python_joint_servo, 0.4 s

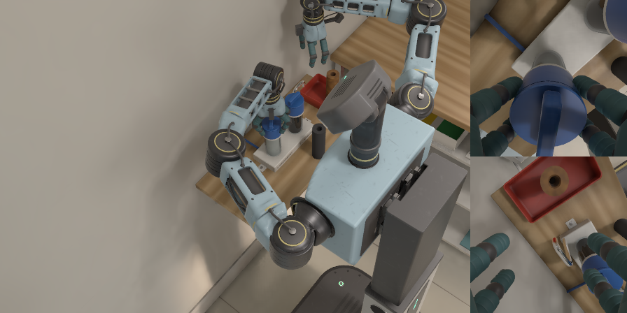R joints 116 71 -109 100 -81 94 61, 460 -374 1070, -1 0 -100, -83 56 1, 65, tips 19 -41 131, 19 41 131, -19 41 131, -19 -40 131. L joints 95 -12 -102 65 -81 80 -61, 435 -134 975, 0 0 -100, -73 -69 0, 40, tips 20 27 130, 19 -29 131, -19 -28 131, -19 28 130. Torso joints 739. Base. Camera -308 690 2407, 43 -38 -82, -76 -65 -10
right.servo_j([2.019, 1.244, -1.906, 1.739, -1.415, 1.640, 1.068])
right.gripper.move(0.065)
right.move_thumb(0.019, -0.041, 0.131)
right.move_index(0.019, 0.041, 0.131)
right.move_middle(-0.019, 0.041, 0.131)
right.move_ring(-0.019, -0.040, 0.131)
left.servo_j([1.655, -0.212, -1.779, 1.138, -1.405, 1.404, -1.057])
left.gripper.move(0.040)
left.move_thumb(0.020, 0.027, 0.130)
left.move_index(0.019, -0.029, 0.131)
left.move_middle(-0.019, -0.028, 0.131)
left.move_ring(-0.019, 0.028, 0.130)
torso.move(0.739)
base.move(0.000, 0.000, 0.000)

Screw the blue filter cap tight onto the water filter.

right.move_ring(-0.019, -0.041, 0.131)
left.servo_j([1.663, -0.212, -1.773, 1.139, -1.402, 1.410, -1.059])
left.gripper.move(0.047)
left.move_thumb(0.020, 0.032, 0.130)
left.move_index(0.019, -0.034, 0.131)
left.move_middle(-0.019, -0.033, 0.131)
left.move_ring(-0.019, 0.032, 0.131)
